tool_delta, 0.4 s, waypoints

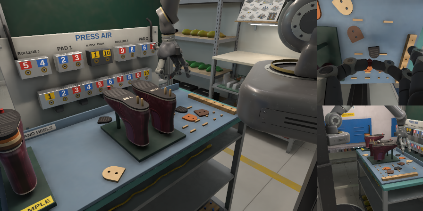R 51 296 945, 5 100 5, 76 -7 64, 6, tips 0 -17 157, 30 95 177, 0 13 159, -30 95 176. Base. Camera 479, -1 42 91, 100 2 0

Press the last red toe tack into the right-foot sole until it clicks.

R521368438500500500494t500512494i500500500m500481488r500500500
